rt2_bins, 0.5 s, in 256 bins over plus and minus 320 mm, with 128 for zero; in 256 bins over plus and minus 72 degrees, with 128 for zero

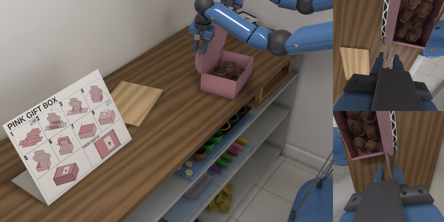R 742 -177 227, 12 21 -97, 99 0 12, 30. L 740 131 226, 11 -21 -97, -99 -1 -11, 30. Base. Camera 119 1648 1105, 37 -72 -59, -89 -46 0

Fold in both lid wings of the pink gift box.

0 121 129 124 130 128 114 255 120 127 124 126 127 141 255 128 128 128
